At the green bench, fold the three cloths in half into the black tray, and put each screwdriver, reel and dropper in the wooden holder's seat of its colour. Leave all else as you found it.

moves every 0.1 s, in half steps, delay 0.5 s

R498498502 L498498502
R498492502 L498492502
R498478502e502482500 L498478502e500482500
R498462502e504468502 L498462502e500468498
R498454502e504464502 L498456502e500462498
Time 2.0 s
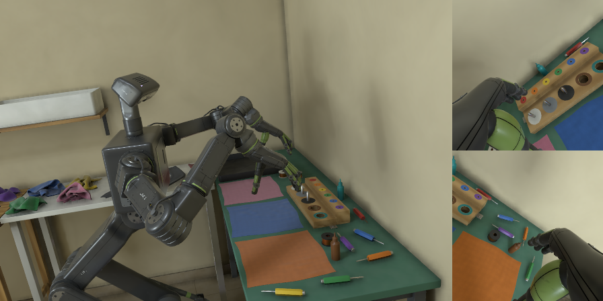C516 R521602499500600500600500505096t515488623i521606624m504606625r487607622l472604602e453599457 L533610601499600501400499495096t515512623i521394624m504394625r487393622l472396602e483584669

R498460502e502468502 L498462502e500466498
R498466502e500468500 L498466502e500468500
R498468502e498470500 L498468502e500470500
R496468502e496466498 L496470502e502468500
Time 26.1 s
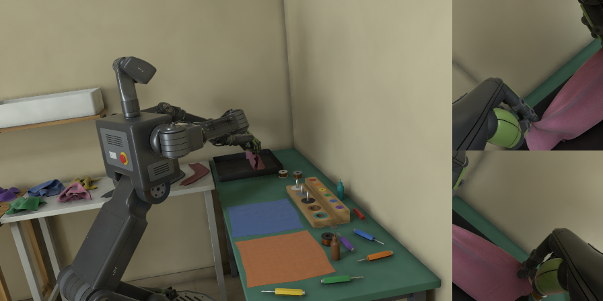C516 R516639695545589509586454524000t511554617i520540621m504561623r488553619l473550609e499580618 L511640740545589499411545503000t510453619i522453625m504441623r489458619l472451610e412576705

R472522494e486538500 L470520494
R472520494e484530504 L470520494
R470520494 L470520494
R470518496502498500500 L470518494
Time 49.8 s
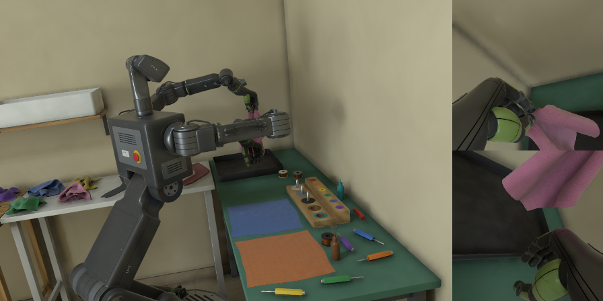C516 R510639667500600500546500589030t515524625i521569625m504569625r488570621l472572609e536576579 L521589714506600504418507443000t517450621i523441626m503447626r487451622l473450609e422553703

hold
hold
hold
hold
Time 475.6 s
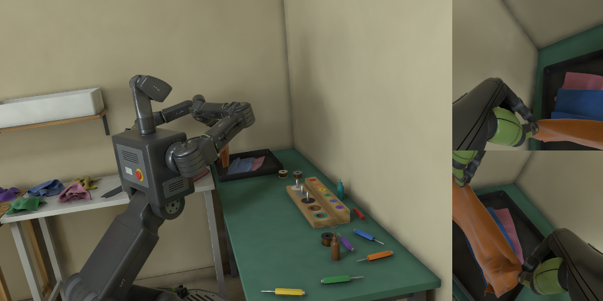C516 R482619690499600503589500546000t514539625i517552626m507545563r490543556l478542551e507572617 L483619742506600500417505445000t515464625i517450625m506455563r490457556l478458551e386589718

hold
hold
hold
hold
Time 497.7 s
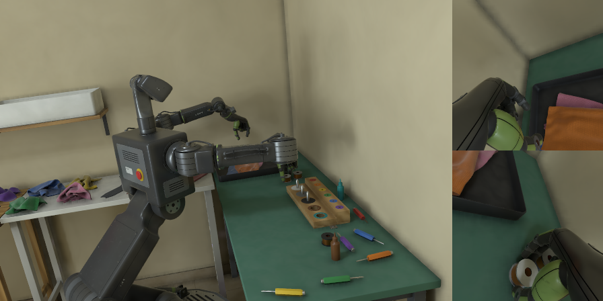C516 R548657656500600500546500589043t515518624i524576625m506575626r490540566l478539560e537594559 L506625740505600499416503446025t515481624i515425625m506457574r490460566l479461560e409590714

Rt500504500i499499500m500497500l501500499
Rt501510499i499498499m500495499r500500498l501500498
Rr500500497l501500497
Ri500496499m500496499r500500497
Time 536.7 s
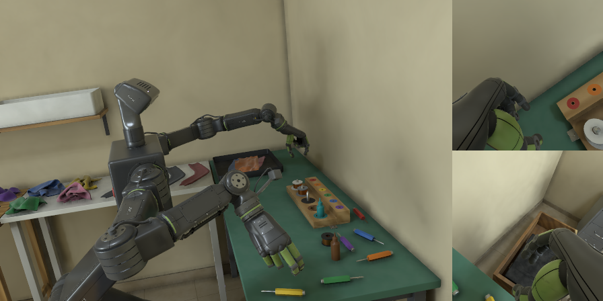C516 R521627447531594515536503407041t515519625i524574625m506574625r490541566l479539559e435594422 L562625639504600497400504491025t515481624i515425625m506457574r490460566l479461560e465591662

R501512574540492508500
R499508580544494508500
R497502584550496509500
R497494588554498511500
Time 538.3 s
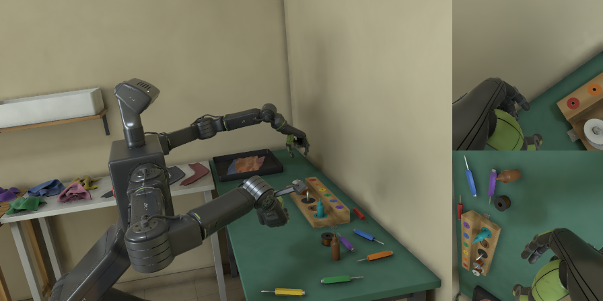C516 R525617512521504598514599493040t515519625i524574625m506574625r490541566l479539559e450593423 L562625639504600497400503491025t515481624i515425625m506457574r490460566l479461560e465591662

R574482481555542551500
R574498473551542555500
R570516469547542558500
R564532465545544560500
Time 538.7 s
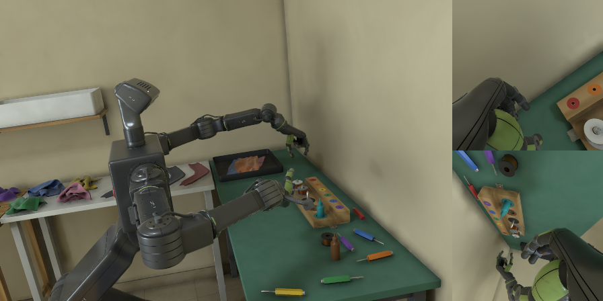C516 R537603518547468582489590542040t515519625i524574625m506574625r490541566l479539559e456593425 L562625639504600497400503491025t515481624i515425625m506457574r490460566l479461560e465591662

R556548461541544560500
R546560462537544560500
R534568466533542562500e526486510
R522576468529542562500
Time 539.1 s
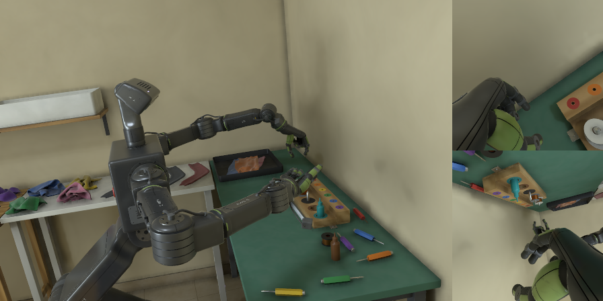C516 R555599513582467547478557579040t515519625i524574625m506574625r490541566l479539559e461593426 L562625639504600497400503491025t515481624i515425625m506457574r490460566l479461560e465591662

R510596470529544572500
R496582480527538566500
R492558494531538562500
R490538514537540560500
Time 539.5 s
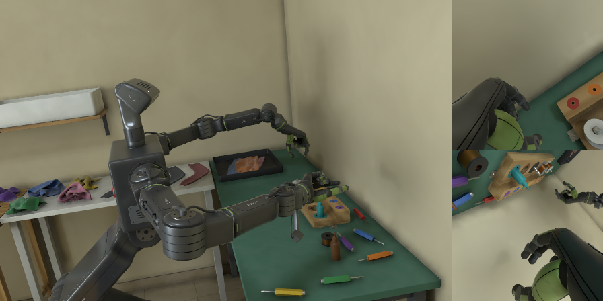C516 R569612504599502510489520597040t515519625i524574625m506574625r490541566l479539559e467591429 L562625639504600497400503491025t515481624i515425625m506457574r490460566l479461560e465591662

R492514532539542556500e544476530
R492498540535540552500e542466532
R490488542530538546500e538468532
R486488540526534542500e532478528
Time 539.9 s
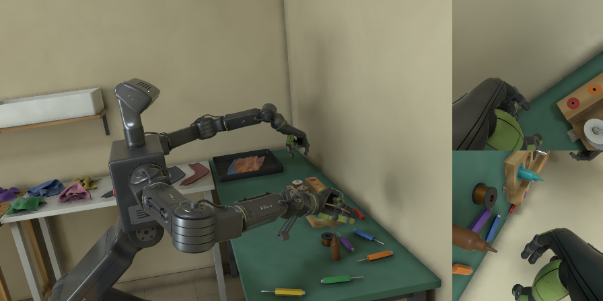C516 R571631497587548487515500599040t515519625i524574625m506574625r490541566l479539559e472590431 L562625639504600497400503491025t515481624i515425625m506457574r490460566l479461560e465591662

R484484538524532536500e530478528
R484486534520530532500e524476526
R484486530516526528500e520478524
R484484528514522526500e518482522
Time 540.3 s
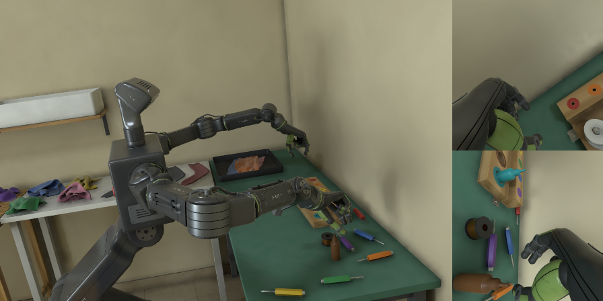C516 R569638502552584484546488588040t515519625i524574625m506574625r490541566l479539559e480585437 L562625639504600497400504491025t515481624i515425625m506457574r490460566l479461560e465591662

R486486524510518522500e514482518
R488488520508514516500
R490490514506510512500
R492492508502508508500
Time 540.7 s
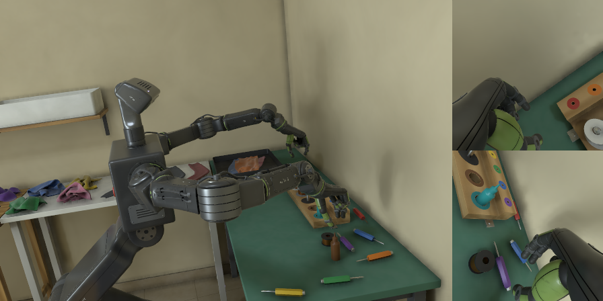C516 R564637510522597492570490571040t515519625i524574625m506574625r490541566l479539559e486580443 L562625639504600497400504491025t515481624i515425625m506457574r490460566l479461560e465591662

R496494504
hold
hold
R498502502502498500500t500492500i500508500m500508500
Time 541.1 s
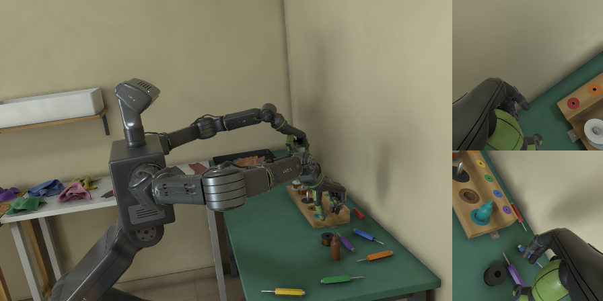C516 R561634516504600499580498560040t515519625i524574625m506574625r490541566l479539559e489576447 L562625639504600497400504491025t515481624i515425625m506457574r490460566l479461560e465591662

R498508502502496500500
R498518504500492500500t500494500
R498526506500488500500
R498534508500484500500
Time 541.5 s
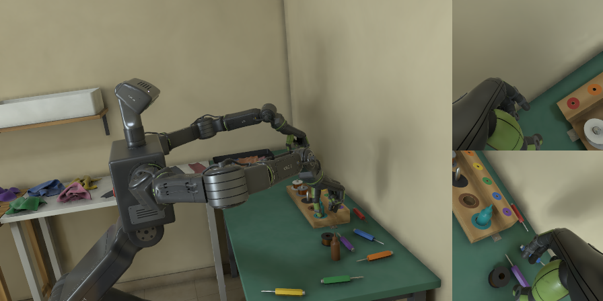C516 R560634517500600500582500557040t515519625i524574625m506574625r490541566l479539559e490576447 L562625639504600497400503491025t515481624i515425625m506457574r490460566l479461560e465591662

R498538508500484500500
R498540506500486500500
R498540506500486498500
R498538504500490498500e510514508
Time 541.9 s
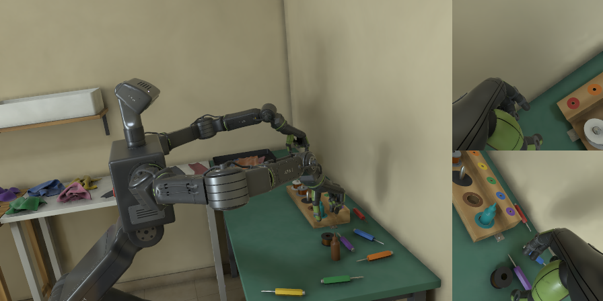C516 R560637518500600500580500561055t515512625i524582625m506582625r490541566l479539559e490577447 L562625639504600497400504491025t515481624i515425625m506457574r490460566l479461560e465591662

R498538502500494500500e510508510
R498536502500496500500
R498532502
R498520500
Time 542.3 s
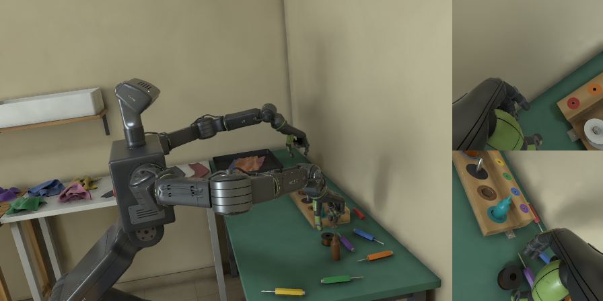C516 R560646519500600500572500569056t515511625i524582625m506582625r490541566l479539559e492581449 L562625639504600497400503491025t515481624i515425625m506457574r490460566l479461560e465591662

R498510500
hold
hold
hold
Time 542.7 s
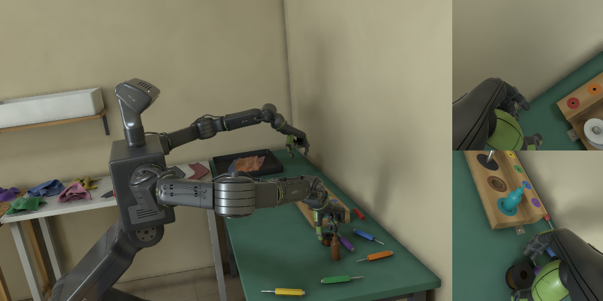C516 R560654520500600500569500573056t515511625i524582625m506582625r490541566l479539559e494583450 L562625639504600497400503491025t515481624i515425625m506457574r490460566l479461560e465591662

Rt500507500i499495500m500495500
R498496498
Rt500506500i500495500m500495500
R498498500500498500500t500505500i500495500m500495500
R498498500m500495500
Rt500501500i500496500m500495500
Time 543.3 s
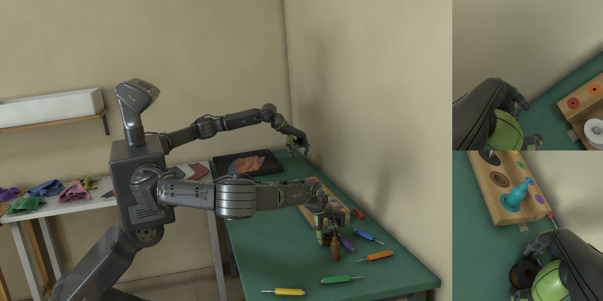C516 R560657520500600500569500573056t515511625i524582625m506582625r490541566l479539559e495585450 L562625639504600497400504491025t515481624i515425625m506457574r490460566l479461560e465591662

Rt500498500i500496500m500495500
Ri500496501m500500499
Ri500496500
Ri500495500m500501500
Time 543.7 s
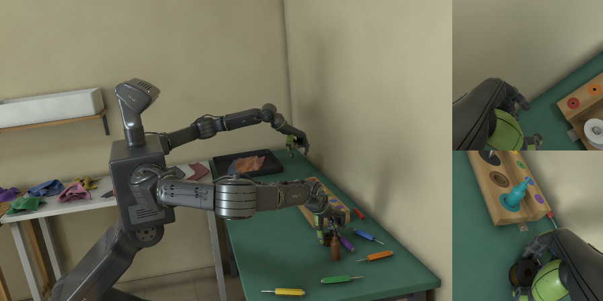C516 R560657519500600500568500573042t515518625i524576625m506576625r490541566l479539559e494585450 L562625639504600497400504491025t515481624i515425625m506457574r490460566l479461560e465591662

Ri500494500
Rt500505499i500498499
R498496500t501509499i500498499m500498499r500500497l500500498
R498488502t501507499i500499499m500499499
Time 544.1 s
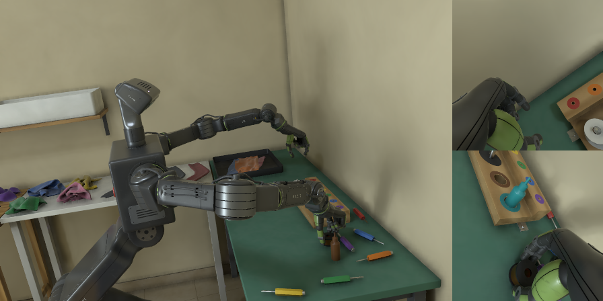C516 R560657519500600500568500573038t515518625i524570626m506572625r490541566l479539559e494585450 L562625639504600497400503491025t515481624i515425625m506457574r490460566l479461560e465591662

R496478506i499496499m500498499r500500497l500500497
R492462512t500506499i499495499m500498500r500500497
R490446518t500507499i499494499m500497500r500500497l501501498
R484436530r500500497l501501498
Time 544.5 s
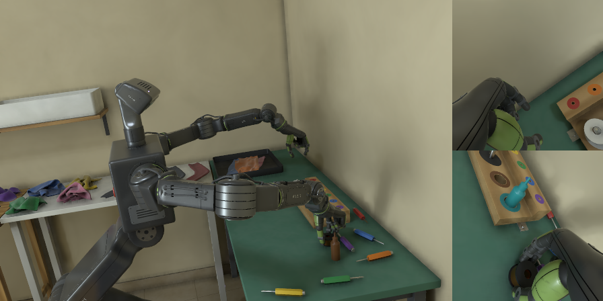C516 R560657519500600500568500573037t515518624i524568626m506573625r490541566l479539559e494585450 L562625639504600497400503491025t515481624i515425625m506457574r490460566l479461560e465591662

R478432542500498500500t501508499r500500497l501501498e506470514
R477434552500496500500t501510499i499494499m500497499l500500498e510464522
R477442558r500501498l500500498
R477454566500496500500t501510498i499493498m500496499r499501498l500501498
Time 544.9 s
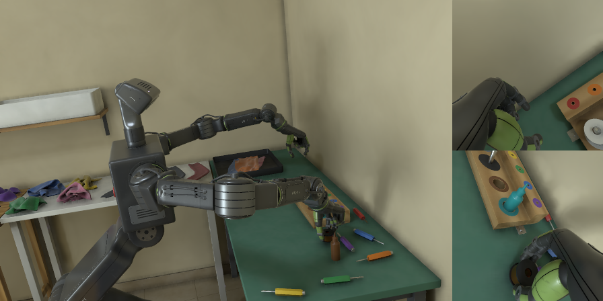C516 R560653521500600500568500573035t515520624i524568625m506572625r490541562l479539556e494584450 L562625639504600497400503491025t515481624i515425625m506457574r490460566l479461560e465591662

R477462572
R481474578500496500500r500501498l500501499
R487482582500494498500e529476560
R493490582500494498500
